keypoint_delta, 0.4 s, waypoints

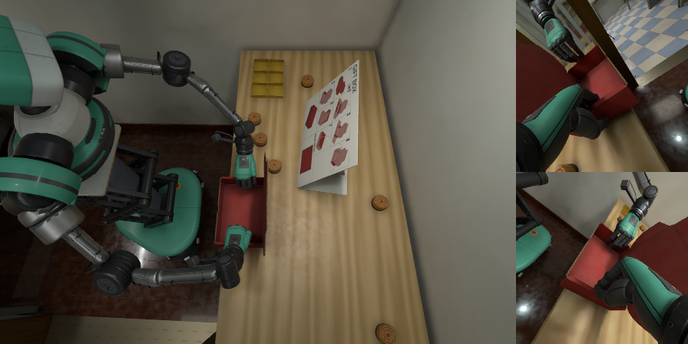R -102 899 140, 1 100 0, 7 0 100, 0, tips 14 39 125, 21 47 125, 4 48 124, -13 47 122, -28 49 109. L -90 954 375, -1 99 -11, 3 11 99, 4, tips 15 -38 122, 22 -56 125, 4 -57 123, -12 -58 121, -28 -60 109. Base. Camera 1758, -3 92 40, 100 3 0

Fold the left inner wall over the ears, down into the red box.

R501506499497501501497501501t502508498i499497498m500500500r500500500l500500500 L501501497499501504499500495t500501500i500498500m500498500r500498500l500498500 B500500500
